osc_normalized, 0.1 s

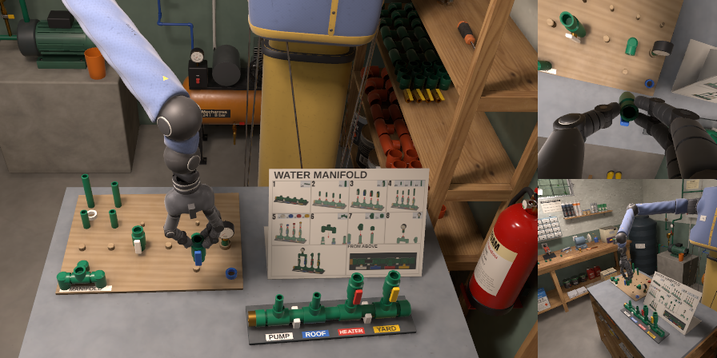R 814 -244 1015, -1 7 -100, -32 94 8, 20, tips 0 -22 177, 15 20 177, -15 22 178. Base. Camera 1747 -44 2092, -73 -3 -68, -8 100 5

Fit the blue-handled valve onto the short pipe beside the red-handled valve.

[0.036, 0.141, 0.017, 0.000, 0.000, 0.000, 0.94, 0.000, 0.000, 0.000, 0.000, 0.000, 0.000, 0.000, 0.000, 0.000, 0.000, 0.000, 0.000]
